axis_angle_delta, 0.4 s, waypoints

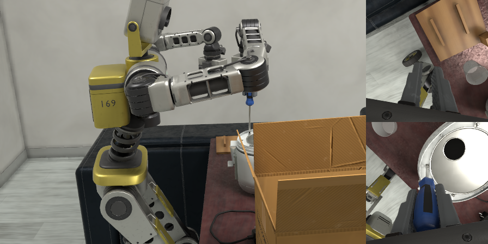R 380 42 319, -2 2 -100, 81 -58 -3, 24. L 290 390 243, -1 0 -100, 69 -73 0, 15. Base. Camera 128 -1618 817, 1 94 -33, 100 -4 -7

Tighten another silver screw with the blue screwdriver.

right position: -0.4 0.7 -0.5; rotation: -0.21 -0.14 -0.97 14.8; gripper: 0.0
left position: 0.0 0.0 0.0
base: 0.0 0.0 0.0
